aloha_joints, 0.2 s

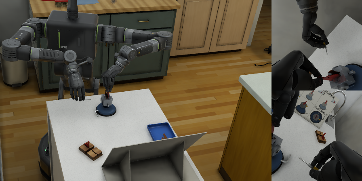R joints 96 11 -95 110 -135 73 -90, 434 117 105, 13 15 -98, 92 34 18, 7, tips 16 35 125, 21 56 126, 4 57 125, -12 51 122, -28 53 110. L joints 118 83 -109 130 91 -46 -20, 401 256 148, 36 5 -93, -46 88 -12, 0, tips 15 -38 125, 17 -50 125, 6 -44 64, -10 -42 57, -22 -42 52. Torso joints 312. Base. Camera 2086 356 1339, -82 2 -57, -3 100 8
[2.052, 1.453, -1.899, 2.265, 1.591, -0.801, -0.345, 0.00, 0.015, -0.038, 0.125, 0.017, -0.050, 0.125, 0.006, -0.044, 0.064, -0.010, -0.042, 0.057, -0.022, -0.042, 0.052, 1.676, 0.187, -1.666, 1.918, -2.354, 1.278, -1.572, 0.07, 0.016, 0.035, 0.125, 0.021, 0.056, 0.126, 0.004, 0.057, 0.125, -0.012, 0.051, 0.122, -0.028, 0.053, 0.110, 0.312, 0.000, 0.000, 0.000]

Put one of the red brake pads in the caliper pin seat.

[2.043, 1.457, -1.903, 2.268, 1.580, -0.792, -0.346, 0.00, 0.016, -0.047, 0.122, 0.018, -0.045, 0.123, 0.006, -0.044, 0.064, -0.010, -0.042, 0.057, -0.021, -0.041, 0.052, 1.676, 0.187, -1.666, 1.918, -2.354, 1.278, -1.572, 0.00, 0.015, 0.042, 0.122, 0.021, 0.054, 0.125, 0.005, 0.052, 0.123, -0.012, 0.051, 0.122, -0.028, 0.053, 0.110, 0.312, 0.000, 0.000, 0.000]
